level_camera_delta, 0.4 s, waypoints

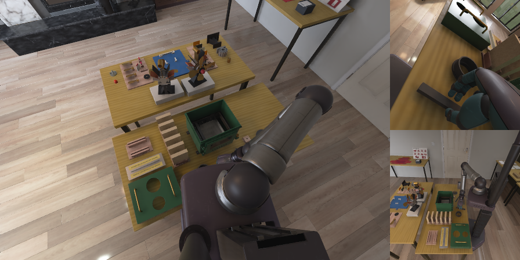R 159 956 249, 0 100 0, -98 0 -19, 19, tips 15 30 124, 24 64 125, 6 64 126, -10 40 66, -21 39 59. Base. Camera 982, 0 88 47, 100 0 0

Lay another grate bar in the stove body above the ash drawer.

R500508500500500500501t500500500i500500500m500500500r500500500l500500500 B500500500
